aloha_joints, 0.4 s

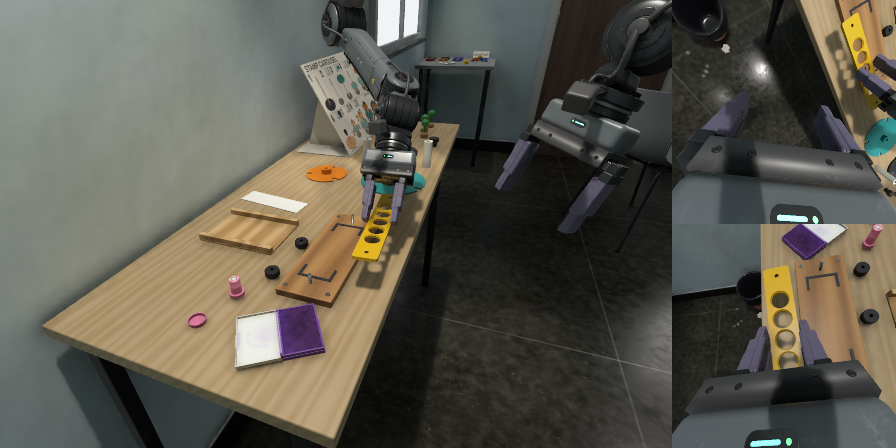R joints -13 23 -45 96 31 -32 -158, 386 -145 76, 72 5 -70, 7 -100 0, 41. L joints 33 32 -55 93 -66 -35 -99, 446 88 171, 13 -33 -94, -65 -74 17, 94. Torso joints 621. Base. Camera 955 10 408, -79 -34 -51, -37 93 -4
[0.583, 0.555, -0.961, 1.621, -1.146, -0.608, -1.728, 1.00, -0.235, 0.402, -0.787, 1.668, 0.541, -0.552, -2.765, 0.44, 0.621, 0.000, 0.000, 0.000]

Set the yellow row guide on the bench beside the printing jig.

[0.583, 0.556, -0.961, 1.622, -1.148, -0.608, -1.727, 1.00, -0.074, 0.316, -0.864, 1.476, 0.564, -0.587, -2.671, 0.38, 0.621, 0.000, 0.000, 0.000]
